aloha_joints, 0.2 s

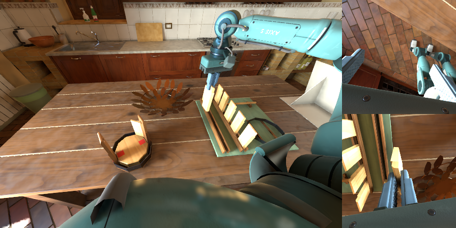R joints 126 62 -116 101 -74 93 41, 443 -339 252, 1 -1 -100, 10 99 -1, 8. L joints 1 116 21 100 120 -106 19, 341 429 379, 0 1 -100, 1 -100 -1, 110. Torso joints 478. Base. Head -21 45. Camera 105 -29 509, 66 -26 -70, -36 -93 0
[0.025, 2.023, 0.374, 1.744, 2.100, -1.849, 0.337, 1.00, 2.192, 1.085, -2.027, 1.761, -1.294, 1.619, 0.722, 0.07, 0.478, 0.000, 0.000, 0.000, -0.367, 0.780]

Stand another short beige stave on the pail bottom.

[0.026, 2.022, 0.373, 1.744, 2.100, -1.849, 0.337, 1.00, 2.160, 0.935, -1.947, 1.741, -1.226, 1.625, 0.575, 0.00, 0.478, 0.000, 0.000, 0.000, -0.365, 0.780]
